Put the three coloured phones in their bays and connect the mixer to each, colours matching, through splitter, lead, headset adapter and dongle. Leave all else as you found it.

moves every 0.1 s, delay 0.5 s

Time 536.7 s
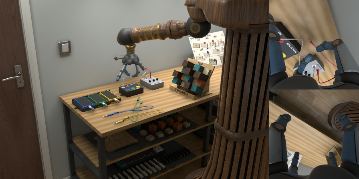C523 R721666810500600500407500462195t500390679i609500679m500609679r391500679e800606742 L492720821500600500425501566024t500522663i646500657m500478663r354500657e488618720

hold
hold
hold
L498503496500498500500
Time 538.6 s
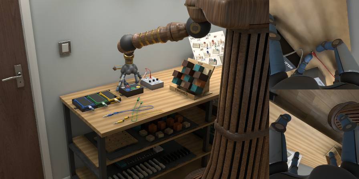C523 R721666811500600500407500462195t500390679i609500679m500609679r391500679e800606742 L489737817500600500419500559024t500522663i646500657m500478663r354500657e490628719

Lt500495500m500505500
hold
L500502499t500495500
Lt500495500m500505500
Lt500496501
Lt500496501m500504501
Lt500498501m500499501
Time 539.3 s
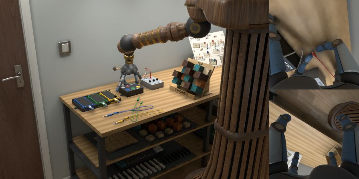C523 R721666810500600500407500462195t500390679i609500679m500609679r391500679e800606742 L489737817500600500419500559022t500521663i646500657m500479662r354500657e491628719

Lt500497498i499500501m500505497r501500501
L500503498t500497497i496500503m500506496r502500502
Lt500496497i494500505m500507496r503500503
Lt500498499m500504498r504500504
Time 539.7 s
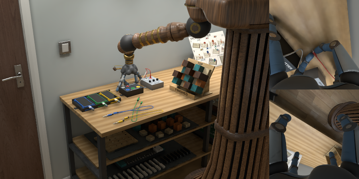C523 R721666810500600500407500462195t500390679i609500679m500609679r391500679e800606742 L489737817500600500419500559009t500514662i646500657m500485662r354500657e491628719

Li494500505r505500504
Li494500504r506500505
Li495500504r506500505
hold
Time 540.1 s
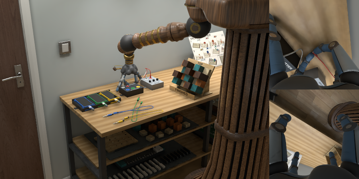C523 R721666810500600500407500462195t500390679i609500679m500609679r391500679e800606742 L489737817500600500419500559005t500512662i645500659m500487662r355500658e491628719

hold
L500500499
L500498499
L500494498i497500502
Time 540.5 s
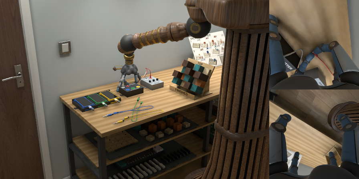C523 R721666810500600500407500462195t500390679i609500679m500609679r391500679e800606742 L489737817500600500419500559005t500512662i640500663m499487661r360500662e491628719

L500489498m501504498
L499481499r502500501
L499474499i499500501
L500464499t500497498i498500502m500505497r502500501e493481499
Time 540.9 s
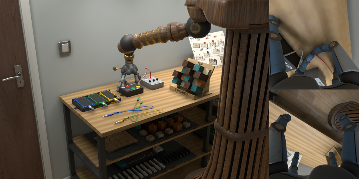C523 R721666810500600500407500462195t500390679i609500679m500609679r391500679e800606742 L489737817500600500419500559005t500512662i639500664m499487662r362500664e491628719

L501457499500500500500i496500502r503500502e492477499
L501452499t500496498i498500501m500506496r504500502e491473496
L504450497500499500500t500495497i498500501m500507495r504500503e491473495
L512452492500498499500i496500503m500508494r504500503e491476492
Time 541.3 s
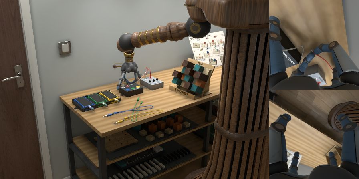C523 R721666810500600500407500462195t500390679i609500679m500609679r391500679e800606742 L489731817500600500419500559004t500511662i636500666m500488662r365500666e489626718

L521459486501496499500t500494496i494500504m501509494r504500503e490481486
L530472478502492499500t500493495i494500504m501510493r505500503e489488479
L536484472503488498500m500511492r504500502e490497477
L539497468504485497500t500492494i496500502m500512491r504500502e491506473
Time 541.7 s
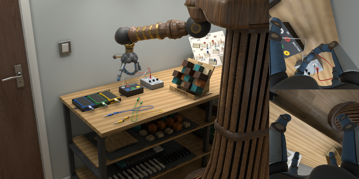C523 R721666810500600500407500462195t500390679i609500679m500609679r391500679e800606742 L489712817499600501419499559003t500511662i633500668m500488662r369500668e484616715

L541506466505484496500m500513491r505500502e493513473
L541514467504484496500t500491493i496500502m501513490r505500503
L538520469504485497500i495500502m501514489r505500503
L534528475503488497500i494500503r505500502
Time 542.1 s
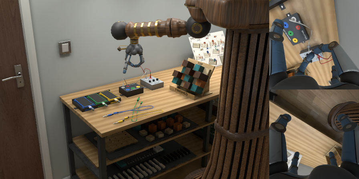C523 R721666810500600500407500462195t500390679i609500679m500609679r391500679e800606742 L500696810499600504414497551003t500511662i627500672m500488662r373500672e479607708

L528534483502492497500
L519536491501495498500t500490492i496500502r503500501e506524499
L511533497
L505525500
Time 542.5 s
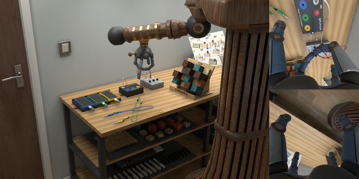C523 R721666810500600500407500462195t500390679i609500679m500609679r391500679e800606742 L518700796501599512404498528003t500511663i623500674m500488662r379500674e475611695

L502518500
L500514499
L499511498
L499507499
